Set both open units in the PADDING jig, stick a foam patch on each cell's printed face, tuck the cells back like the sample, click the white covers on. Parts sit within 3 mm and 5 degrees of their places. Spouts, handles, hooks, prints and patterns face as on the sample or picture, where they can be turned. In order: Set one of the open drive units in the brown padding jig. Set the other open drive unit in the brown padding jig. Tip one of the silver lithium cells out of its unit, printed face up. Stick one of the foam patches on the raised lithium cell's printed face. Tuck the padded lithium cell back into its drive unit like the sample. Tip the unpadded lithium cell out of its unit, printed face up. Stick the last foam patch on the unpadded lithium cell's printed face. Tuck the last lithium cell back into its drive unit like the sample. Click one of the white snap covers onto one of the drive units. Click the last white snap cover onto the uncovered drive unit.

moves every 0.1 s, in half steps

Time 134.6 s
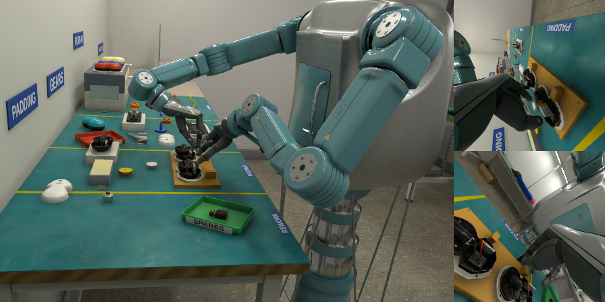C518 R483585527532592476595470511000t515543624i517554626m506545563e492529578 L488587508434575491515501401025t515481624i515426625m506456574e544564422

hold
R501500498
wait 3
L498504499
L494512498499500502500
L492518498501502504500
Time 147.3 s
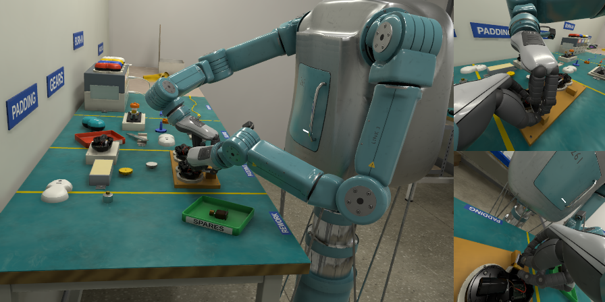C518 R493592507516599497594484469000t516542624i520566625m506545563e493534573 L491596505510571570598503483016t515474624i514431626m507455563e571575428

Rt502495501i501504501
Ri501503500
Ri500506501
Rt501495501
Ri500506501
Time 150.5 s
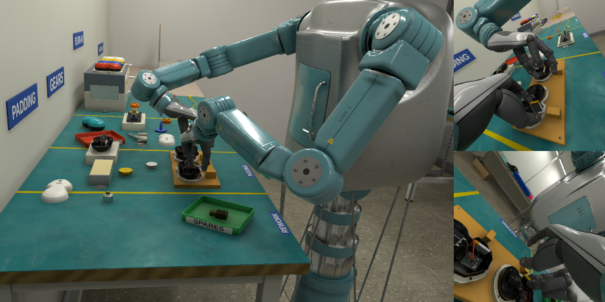C518 R484586526530592477595471507012t517539625i521588625m506545563e493531579 L486592506515596522573505432016t515474624i514431626m507455563e544565425

R488502519 L494494507475544528500
L498496506480544532500
L500498506481544534500
L500500506481544534500
L500500506483544535500
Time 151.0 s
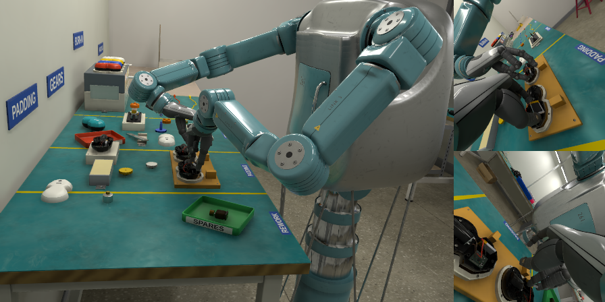C518 R483586527532592476595470511012t517539625i521588625m506545563e493531578 L485591506493600503542506409016t515474624i514431626m507455563e536559424

L501500504485542531500
L501502504486536527500
L501500504490524520500
L499500502495512509500
hold
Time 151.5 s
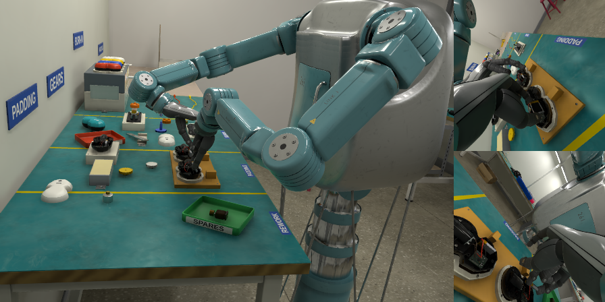C518 R483586527532592476595470511012t517539625i521588625m506545563e493531578 L484591507472596497515502401016t515474624i514431626m507455563e533556422

L500500500
hold
hold
L502504501499498502500
L501508502498498506500
L501508502498500512500
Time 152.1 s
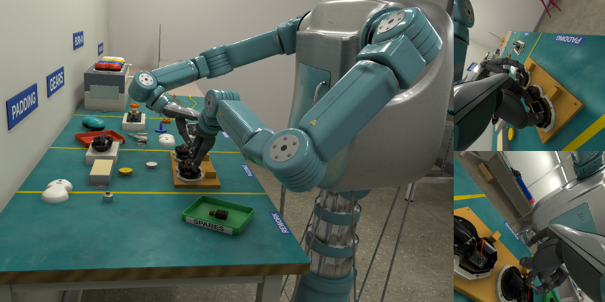C518 R483586527532592476595470511012t517539625i521588625m506545563e493531578 L484592507469595496515501401016t515474624i514431626m507455563e533556423

L501506502497500516500
L504506499496500522500
L506504500496500526500
L506502500496500528500
L508502502496500526500
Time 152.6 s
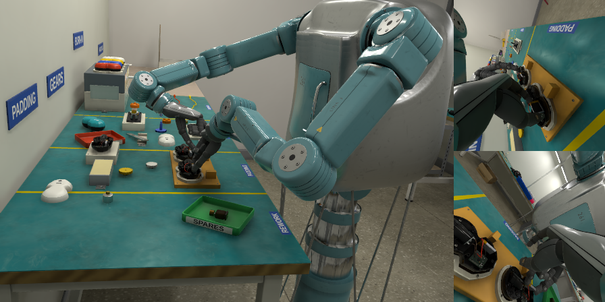C518 R483586527532592476595470511012t517539625i521588625m506545563e493531578 L484593507450586493515501401016t515474624i514431626m507455563e538560421

L508502502497500524500
L506502502496500520500
L504502499497500511500
L502500501
hold
hold
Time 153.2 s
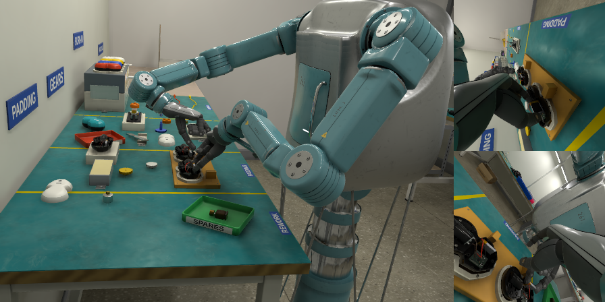C518 R483586527532592476595470511012t517539625i521588625m506545563e493531578 L485593507440579492515501401016t515474624i514431626m507455563e542563421

L501502498500502506500
L502504499500504513500
L504506499498502512500
L502508499498500508500
L502506501499500504500
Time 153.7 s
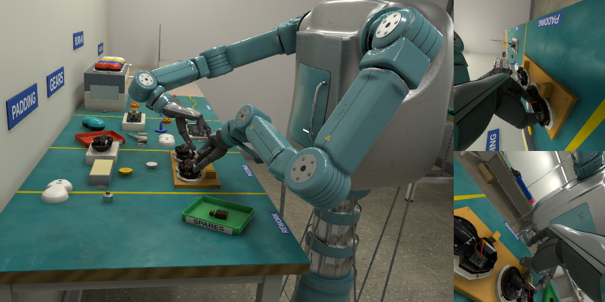C518 R483586527532592476595470511012t517539625i521588625m506545563e493531578 L486594507434575492513501401016t515474624i514431626m507455563e545564421

L502506499499500502500
hold
L500502500
hold
hold
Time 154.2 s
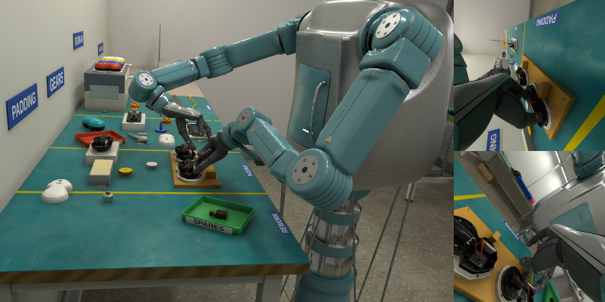C518 R483586527532592476595470511012t517539625i521588625m506545563e493531578 L486595507433574492513501401016t515474624i514431626m507455563e545564421

hold
L500502500
hold
hold
L500502500
Lt501492498i502509498m500500503
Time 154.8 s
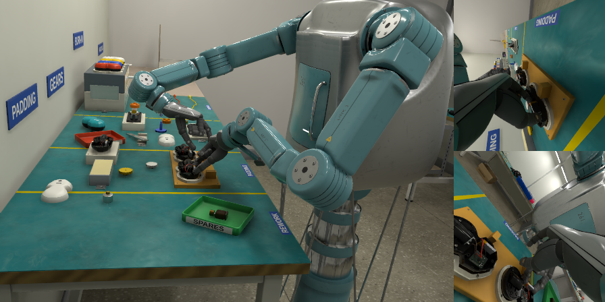C518 R483586527532592476595470511012t517539625i521588625m506545563e493531578 L486595507433574492513501401016t515474624i514431626m507455563e546564421

Lt500501499i501500499m500501506
Lt500507500i501494500m500501510
Lt500507500i500493500m500501508
Lt501507500i500492500
Lt501507501m500500502
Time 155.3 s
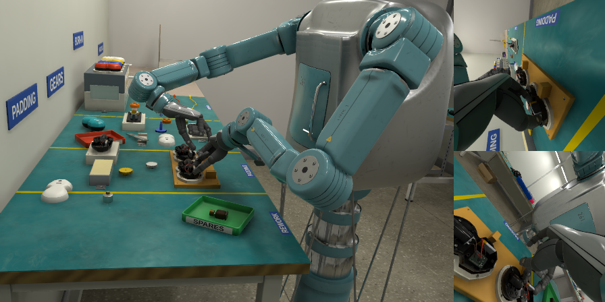C518 R483586527532592476595470511012t517539625i521588625m506545563e493531578 L486595507433574492513501401020t514478624i515429625m507457573e546564421

Lt501507501i500492501m500500502
L502504501500500500500t502508501i500491501
hold
L501502498t502507501i500493501
L501494498
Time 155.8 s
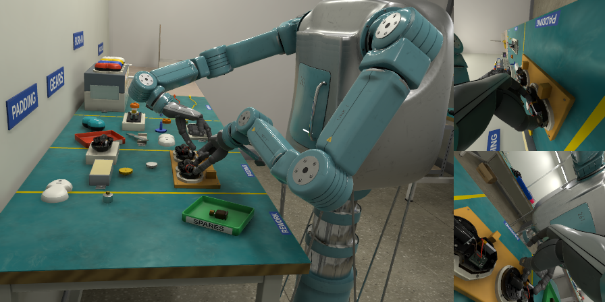C518 R483586527532592476595470511012t517539625i521588625m506545563e493531578 L486595507433574492513501401024t514480624i515425625m507457575e546564421

L498480499t502508501
L498460499t502504500i500498500
L499450502t500498500i500504500
L500466500t499495499
Li500504500
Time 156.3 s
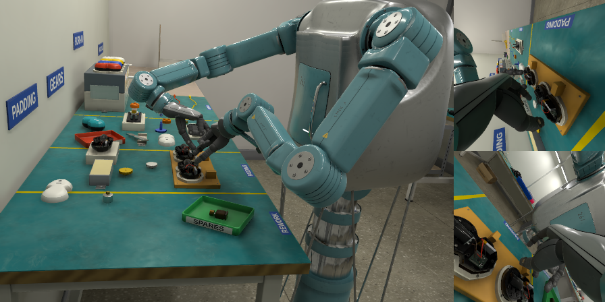C518 R483586527532592476595470511012t517539625i521588625m506545563e493531578 L486586507433574492513501401028t516483625i515423626m507457575e543563421

L500498500
hold
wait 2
R500490500 L500490500
R500478500e494484505 L500478500
R500472500e493478508 L500472500
